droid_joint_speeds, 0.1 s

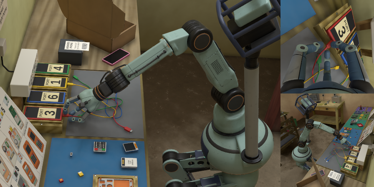R joints -20 14 94 -51 22 120, 661 156 50, 71 -1 -71, 34 -87 35, 23, tips 0 -20 147, 17 10 146, -17 10 146. Torso joints 20. Base. Camera 556 1529 1227, -9 -79 -61, -99 5 9

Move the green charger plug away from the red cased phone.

[0.04, -0.14, 0.09, 0.22, -0.06, -0.30, 0.84, 0.000, 0.000, 0.000, 0.000, 0.000, 0.000, 0.000, 0.000, 0.000, 0.000, 0.000, 0.000, 0.00]
